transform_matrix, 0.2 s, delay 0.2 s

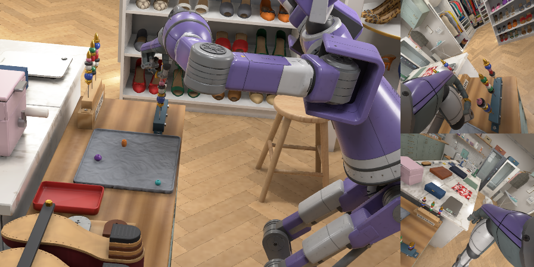R 516 -324 421, 0 0 -100, 100 0 0, 96, tips 15 -12 123, 21 106 124, 4 106 125, -13 107 122. L 519 -60 164, 3 -1 -100, -70 71 -3, 0, tips 18 -35 106, 18 -57 108, 7 -45 62, -10 -43 55. Base. Camera 343 1640 879, 2 -89 -46, -99 -7 9
right matrix: 0.000 1.000 0.002 0.516 1.000 0.000 0.000 -0.324 0.000 0.002 -1.000 0.421; gripper: 0.096; thumb: 0.015 -0.012 0.123; index: 0.021 0.106 0.124; middle: 0.004 0.106 0.125; ring: -0.013 0.107 0.122
left matrix: -0.712 -0.702 0.028 0.519 -0.702 0.712 -0.011 -0.060 -0.012 -0.028 -1.000 0.164; gripper: 0.000; thumb: 0.018 -0.035 0.106; index: 0.018 -0.057 0.108; middle: 0.007 -0.045 0.062; ring: -0.010 -0.043 0.055
base: 0.000 0.000 0.000

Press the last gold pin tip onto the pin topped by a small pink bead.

right matrix: 0.000 1.000 0.001 0.517 1.000 0.000 0.000 -0.324 0.000 0.001 -1.000 0.421
left matrix: -0.687 -0.726 0.020 0.506 -0.726 0.687 -0.015 -0.075 -0.003 -0.024 -1.000 0.162; thumb: 0.019 -0.050 0.098; index: 0.022 -0.043 0.099; middle: 0.007 -0.044 0.063
